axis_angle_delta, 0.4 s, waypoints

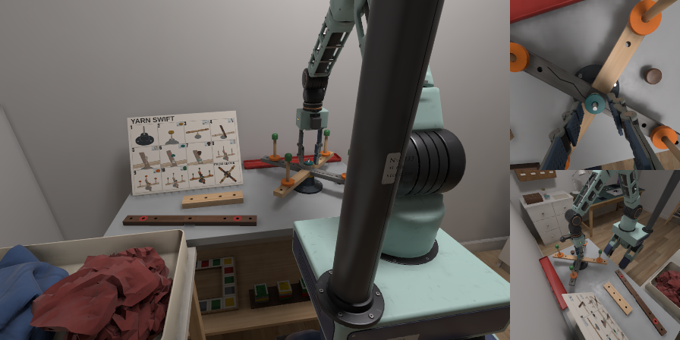R 514 -13 116, 0 0 -100, -1 -100 0, 43. Base. Camera -299 287 487, 89 -11 -44, -14 -99 -3

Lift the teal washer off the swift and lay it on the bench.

position: 0.0 0.0 0.0; rotation: -0.10 0.26 0.96 0.5; gripper: 2.7
base: 0.0 0.0 0.0
